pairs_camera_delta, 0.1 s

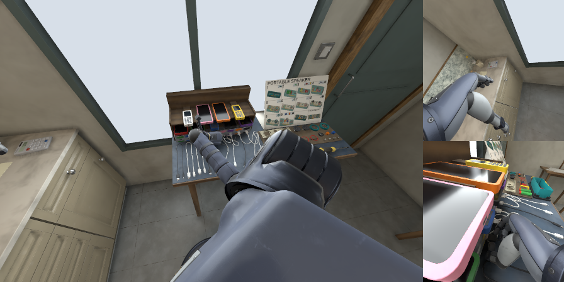R 20 -18 901, -4 17 99, 99 -11 6, 8, tips 18 30 107, 18 64 108, 6 43 73, -10 40 64, -21 39 58. L -479 -10 319, 0 65 76, 79 46 -39, 96, tips 15 12 123, 21 -106 124, 4 -106 125, -13 -107 122, -28 -104 102. Base. Head -53 50. Camera 691, 0 -65 -76

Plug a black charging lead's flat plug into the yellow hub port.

R: position x=+3 y=+8 z=-2 rotation rx=-3.9 ry=+0.1 rz=-1.5 grip=+2 thumb thumb_x=+0 thumb_y=-1 thumb_z=-1 index index_x=+0 index_y=+0 index_z=+0 middle middle_x=+0 middle_y=+1 middle_z=+1 ring ring_x=+0 ring_y=+0 ring_z=+2 little little_x=+0 little_y=+0 little_z=+1 | L: position x=+0 y=+0 z=+0 | base forward=+0 left=+0 turn_left=+0.0
